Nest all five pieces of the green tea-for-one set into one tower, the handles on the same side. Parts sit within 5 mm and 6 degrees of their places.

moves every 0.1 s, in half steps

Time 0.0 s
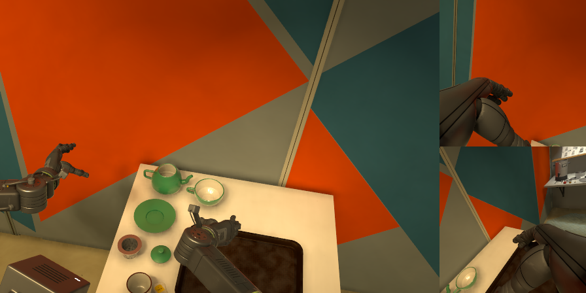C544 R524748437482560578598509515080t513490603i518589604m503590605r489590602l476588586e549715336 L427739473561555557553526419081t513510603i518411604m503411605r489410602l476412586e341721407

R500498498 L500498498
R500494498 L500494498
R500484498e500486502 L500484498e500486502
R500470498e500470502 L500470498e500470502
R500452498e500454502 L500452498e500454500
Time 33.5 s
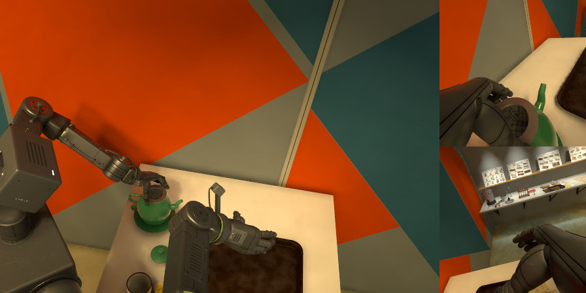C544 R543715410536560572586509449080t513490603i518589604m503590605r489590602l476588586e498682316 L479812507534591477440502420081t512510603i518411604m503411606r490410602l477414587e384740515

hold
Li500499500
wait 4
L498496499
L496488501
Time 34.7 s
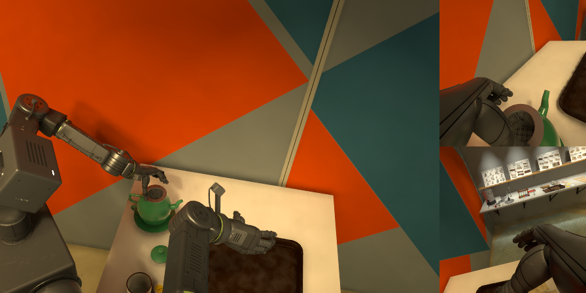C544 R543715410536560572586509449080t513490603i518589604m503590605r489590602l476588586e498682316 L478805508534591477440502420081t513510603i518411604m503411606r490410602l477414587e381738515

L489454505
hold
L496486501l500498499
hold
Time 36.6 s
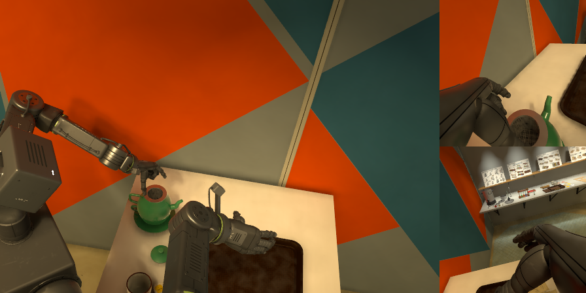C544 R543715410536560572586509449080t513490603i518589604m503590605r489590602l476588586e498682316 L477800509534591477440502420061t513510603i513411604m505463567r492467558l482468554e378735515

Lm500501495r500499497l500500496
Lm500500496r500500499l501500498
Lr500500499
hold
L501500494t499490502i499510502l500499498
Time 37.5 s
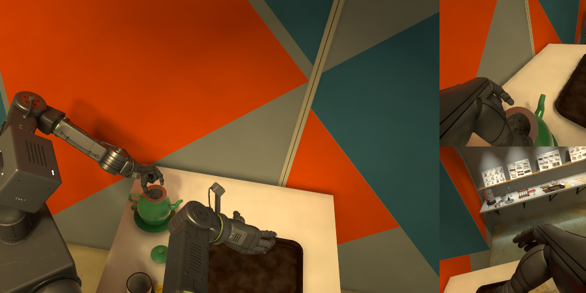C544 R543715410536560572586509449080t513490603i518589604m503590605r489590602l476588586e498682316 L478801504535591477442502419034t513493605i513429606m505463562r492467555l482467550e380736515

L514526392495492495500t500494500i500504500
L515530379494490493500t500496500i500504500e575544495
L518532375494490493500t500497500e588550490
L515542381494488493500t500499499i500505499e589558483
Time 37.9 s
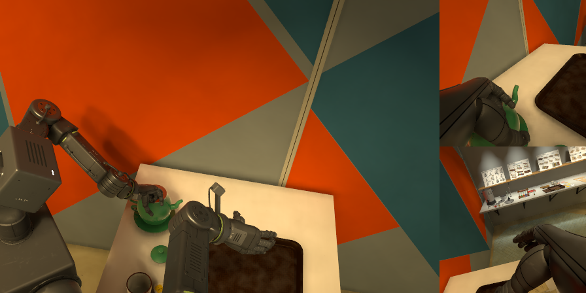C544 R543715410536560571586509449080t513490603i518589604m503590605r489590602l476588586e498682316 L481806485539589476446501416025t512487605i513435606m505463562r492467555l482467550e391743515

L513556400494488493500t501495499i501508499m500500498r500500498l500500498e577566478
L507572426494490493500t500499500i500500499m500500501r500499500l500500501e559570472
L504586456494490493500i500497500m500500501r500500501l500500501e537566473
L499588478495492495500e519558477
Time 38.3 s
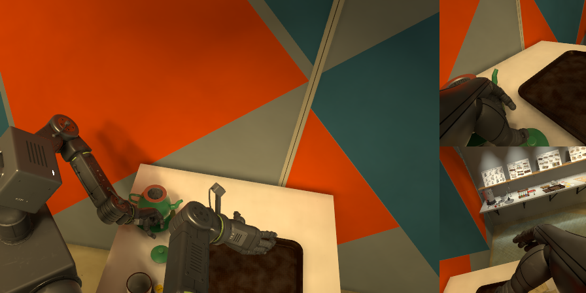C544 R543715410536560572586510449080t513490603i518589604m503590605r489590602l476588586e498682316 L483817471544587476452500412021t513484604i513438605m505463562r492466555l482467550e403754511

L496572493495494495500e510542481
L495550497497496497500
L498524499
hold
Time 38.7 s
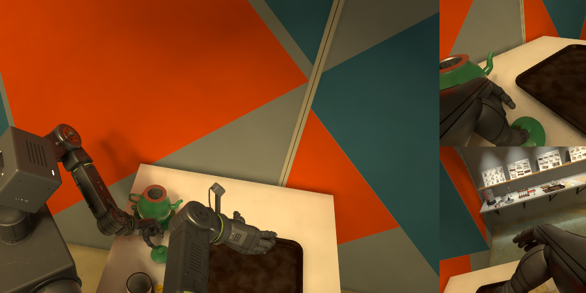C544 R543715410536560572586510449080t513490603i518589604m503590605r489590602l476588586e498682316 L483827470547585476454499411022t513485605i513436605m505463562r492467556l482467550e404760509

hold
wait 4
L499500502
hold
hold
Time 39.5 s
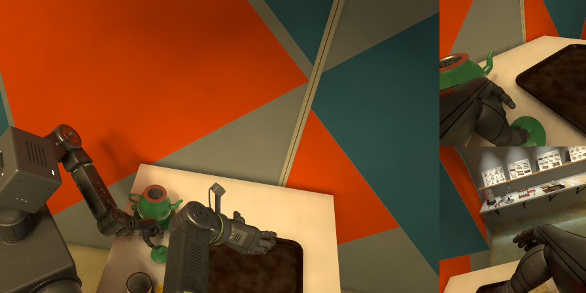C544 R543715410536560572586510449080t513490603i518589604m503590605r489590602l476588586e498682316 L483828471547585476455500411022t513485605i513436605m505463562r492467556l482467550e404760509

hold
L501508498
L503522495
L508540492
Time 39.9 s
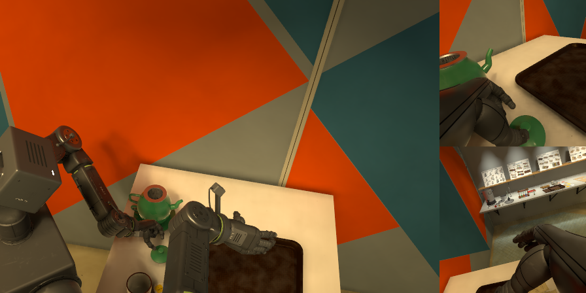C544 R543715410536560572586510449080t513490603i518589604m503590605r489590602l476588586e498682316 L484830470547585476455500411022t513485605i513436605m505463562r492467556l482467550e404761508

L512554491502500500500t500497500i500502500
L512552491t500494500i500504500
L509542494
L505524497t500495500i500504500
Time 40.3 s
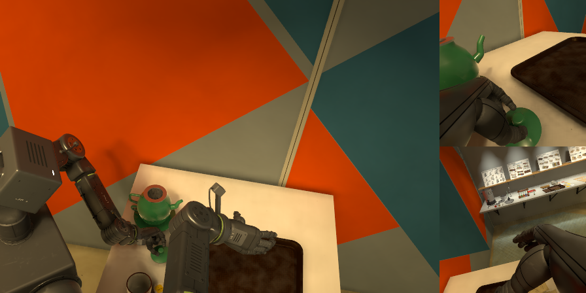C544 R543715410536560572586510449080t513490603i518589604m503590605r489590602l476588586e498682316 L486838469547585476455500411015t513480605i513440605m505463562r492467556l482467550e407766505

L501512498t500496500i500504500
Lt500496500
Lt500496500i500504500
Lt500496500
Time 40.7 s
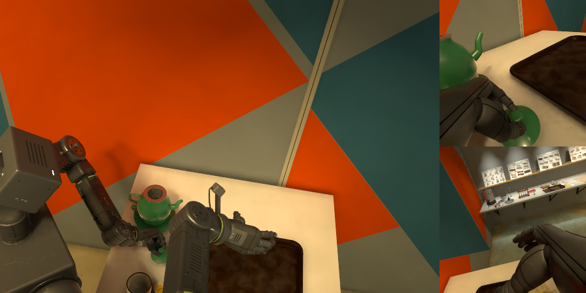C544 R543715410536560572586510449080t513490603i518589604m503590605r489590602l476588586e498682316 L486839469547585476455500411009t513475605i513444605m505463562r492467556l482467550e407767504

Lt500495500i500504500
Lt500499500i499500500
Lt500495498i500504499m500500499r500500499l500500499
Lt500490497i501509498m500500497r500500497l501500498
Lt501490497i502510497
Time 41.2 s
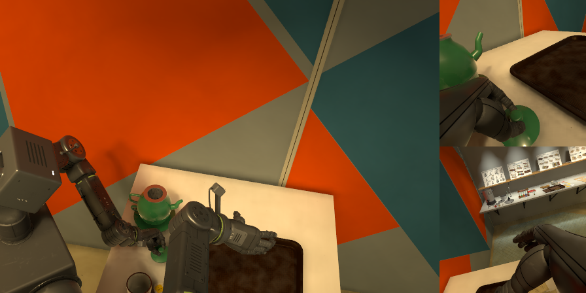C544 R543715410536560572586510449080t513490603i518589604m503590605r489590602l476588586e498682316 L486839469547585477455500411006t513473604i513445605m505463561r492466554l482467549e407767504

L498492499t501489497i502511497m500500497r500500497l501500498e507490503
L498480499m500500497l501500498
L498456500r500500498
L498430500t501488497i501511497m500500497r500500498l500500498
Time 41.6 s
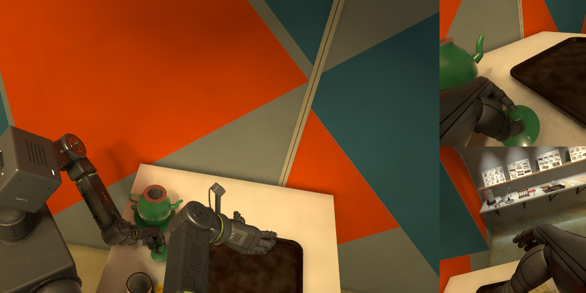C544 R543715410536560572586510449080t513490603i518589604m503590605r489590602l476588586e498682316 L486836469547585476455500411006t513473604i513446605m505463557r492467552l483467547e407765505

L499404502500498500500t501488496r500500498l500500498e493454524
L497386507m500500498r500500498l500500498e490444529
L494378520500496500500m500500498r500499498l500500498e483436531
L491378539500494500500e469430532
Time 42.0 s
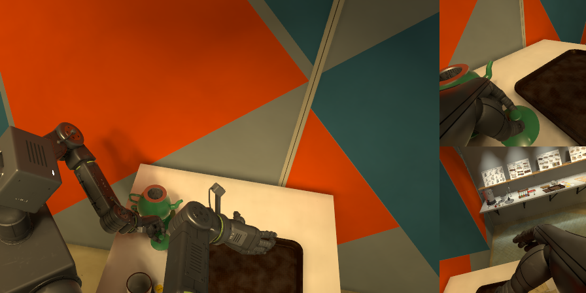C544 R543715410536560572586510449080t513490603i518589604m503590605r489590602l476588586e498682316 L486819470547585477456500410005t513472604i513445605m505463555r492467549l482467544e405757510

L486388563500492500500
L479406585500490500500i502512496m500499499r500499499l500499499
L475426603500488500500
L473444613500488500500
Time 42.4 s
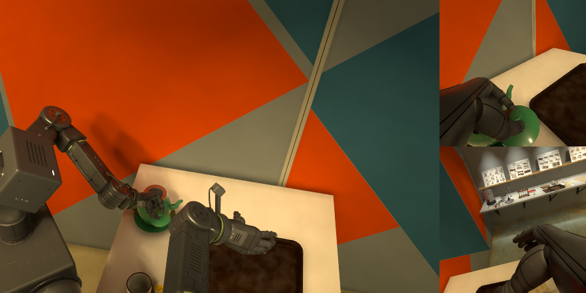C544 R543715410536560572586510449080t513490603i518589604m503590605r489590602l476588586e498682316 L483803483548585480461500408006t512472604i513446605m505462553r492465548l482466543e395746514

L472456616500488500500e422454508
L473462613500488500500r499499499l500499500e429458504
L477474596500488500500
L483488574502490500500
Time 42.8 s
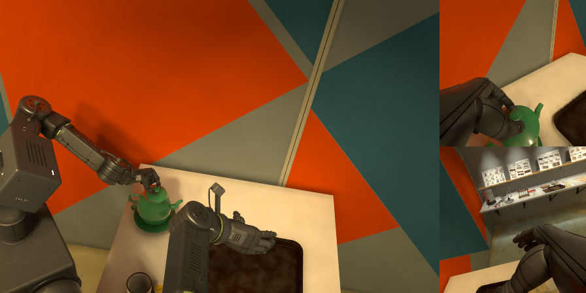C544 R543715410536560572586510449080t513490603i518589604m503590605r489590602l476588586e498682316 L479796502549585483467500406006t512472604i513446605m505462553r491464547l482465543e382739515

L487504548502492500500
L491520525
L496524509500496500500
hold
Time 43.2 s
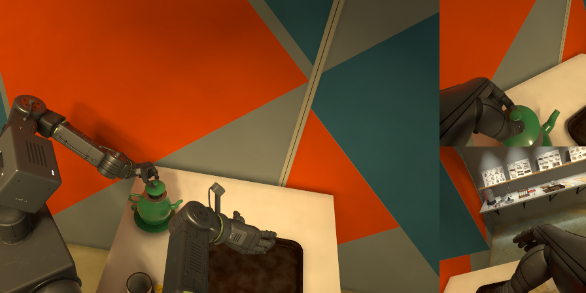C544 R543715410536560572586510449080t513490603i518589604m503590605r489590602l476588586e498682316 L477799508550585485470500405006t512472604i513446605m505462553r491464547l482465543e380739515

hold
hold
hold
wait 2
L498504499498500499500
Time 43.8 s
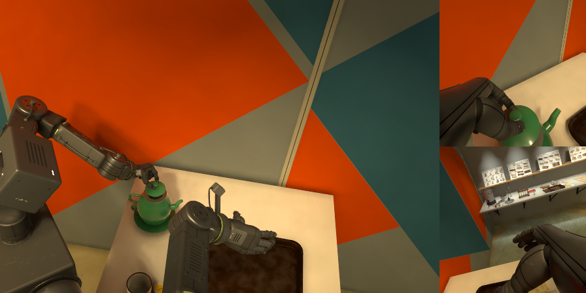C544 R543715410536560572586509449080t513490603i518589604m503590605r489590602l476588586e498682316 L477800508550585485471500404006t512472604i513446605m505462553r491464547l482465543e380739515

L497510497497500495500
L497516497497500495500
L497522497497500495500
L498522499
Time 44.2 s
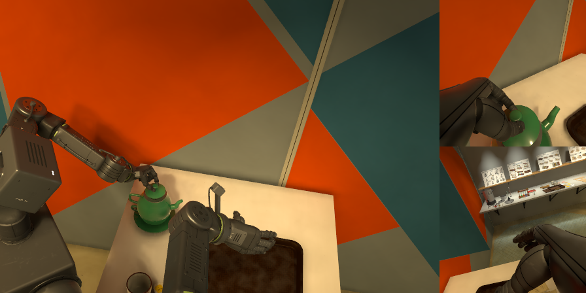C544 R543715410536560572586509449080t513490603i518589604m503590605r489590602l476588586e498682316 L477803508552584483471499404006t512472604i513446605m505462553r491464547l482465543e380740515

L498522499t502491498i501509498
Lt500497499i500503499
L498506499t500501500i500499500
L498502499t500501500i500499500
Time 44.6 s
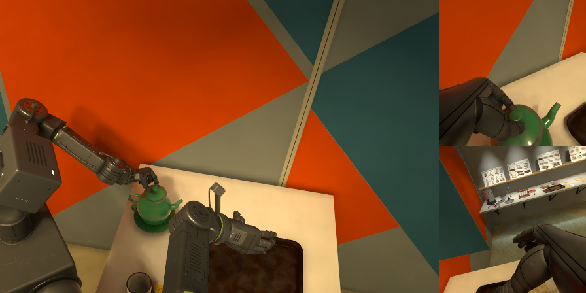C544 R543715410536560572586510449080t513490603i518589604m503590605r489590602l476588586e498682316 L477805508553583483471499404008t512474605i513444605m505462553r491464547l482465543e380742515

Lt500502500i500498500
Lt500502500i500498500
Lt500507500i500495500m500500501r500501501l500500501
Lt500508500i500495500m500501504r500502503l500500502
Li500497500m500500505r500501505l500501503
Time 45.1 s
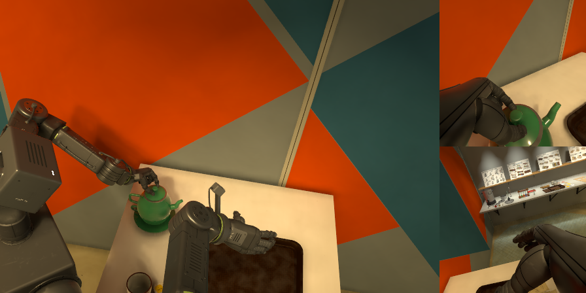C544 R543715410536560572586510449080t513490603i518589604m503590605r489590602l476588586e498682316 L477805508552583483471499404016t512480605i513439605m505463555r491465548l481465544e380742515

Lm500500505l501502504
Lm500500505r500500502l501501502
Lm500501504r500500502l500500501
Ll500500501
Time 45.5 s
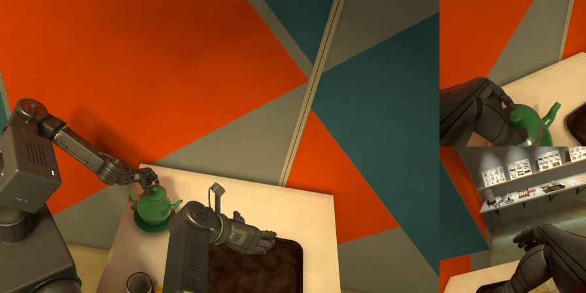C544 R543715410536560572586509449080t513490603i518589604m503590605r489590602l476588586e498682316 L477805508552583483471499404019t512483605i513438605m505463562r491466553l482466547e380742515

Lr500500502
Ll500500501
Lr500500502l500500501
hold
L498492499l501500501
L494482499
L488464501
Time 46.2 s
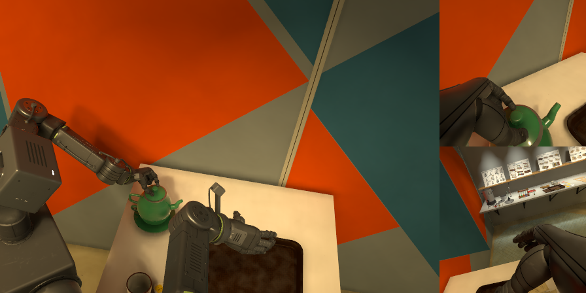C544 R543715410536560572586510449080t513490603i518589604m503590605r489590602l476588586e498682316 L477804508552583483471499404019t512483605i513438605m505464562r491466555l482467549e380741515

L480444501
L469424497t501506500i500494500
L454412488t501511500i500489500
L446408482t500515500i500485500
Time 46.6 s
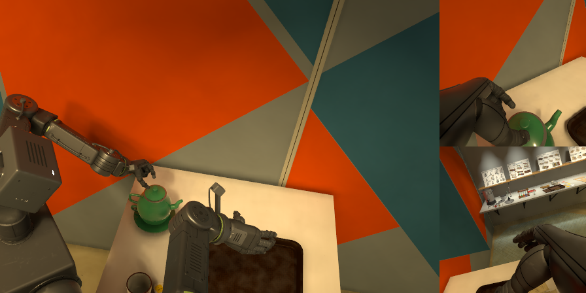C544 R543715410536560572586510449080t513490603i518589604m503590605r489590602l476588586e498682316 L472793508553583483471499404028t513488605i513433605m505464562r491466556l482467549e373737514

L445414478t500517500i500483500
L454428480t500517498i500483498
L465448484i500490498
L477466489t500506499
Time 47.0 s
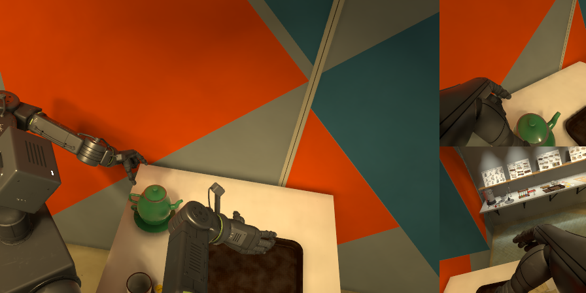C544 R543715410536560572586509449080t513490603i518589604m503590605r489590602l476588586e498682316 L464781504553583483471499404058t513508603i513412604m505464562r491466556l482467549e363733511

hold
hold
hold
hold
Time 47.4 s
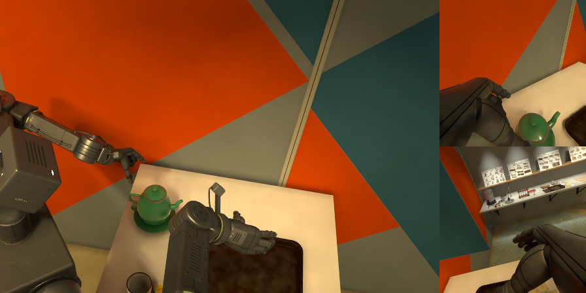C544 R543715410536560572586509449080t513490603i518589604m503590605r489590602l476588586e498682316 L463779504552583483471499404061t513511603i513411604m505464562r491466556l482467549e361732511

hold
hold
hold
hold
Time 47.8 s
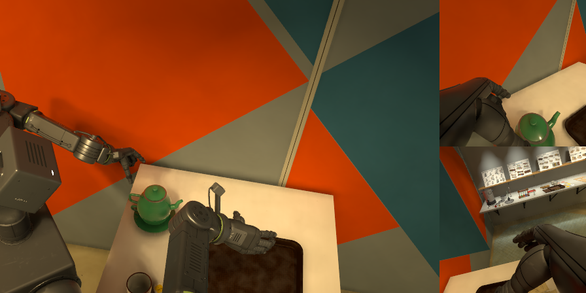C544 R543715410536560572586509449080t513490603i518589604m503590605r489590602l476588586e498682316 L463779504552583483471499404061t513511603i513411604m505464562r491466556l482467549e361732511

hold
hold
hold
hold
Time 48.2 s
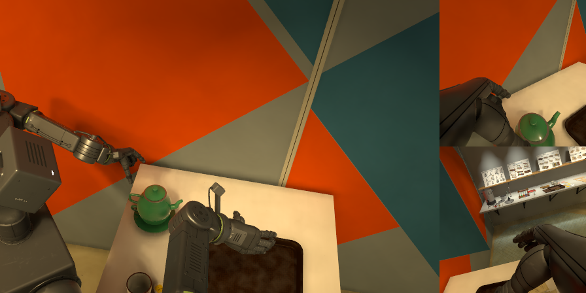C544 R543715410536560572586509449080t513490603i518589604m503590605r489590602l476588586e498682316 L463779504552583483471499404061t513511603i513411604m505464562r491466556l482467549e361732511

done
